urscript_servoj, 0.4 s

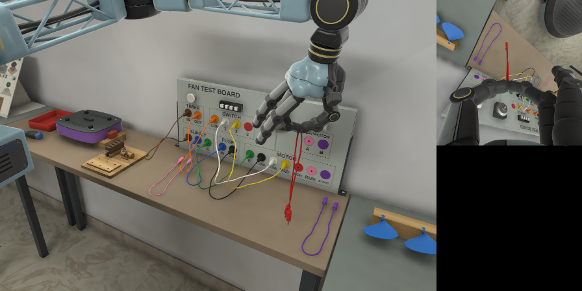R joints 10 77 -88 94 -94 -98 -38, 512 -549 312, 19 13 -97, -41 91 5, 0, tips 0 -13 158, 30 94 177, 0 5 162, -30 94 176. Torso joints 645. Camera -171 -590 601, 84 29 -45, 34 -94 2
servoj([0.1774, 1.3516, -1.5442, 1.6486, -1.6371, -1.7043, -0.6622])
rq_move(255)
set_thumb([0.000, -0.013, 0.158])
set_index([0.030, 0.094, 0.177])
set_middle([0.000, 0.005, 0.162])
set_ring([-0.030, 0.094, 0.176])
set_torso([0.645])

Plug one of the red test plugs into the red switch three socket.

servoj([0.1831, 1.3549, -1.5412, 1.6061, -1.6324, -1.6958, -0.5933])
set_thumb([0.000, -0.002, 0.152])
set_middle([0.000, -0.012, 0.150])
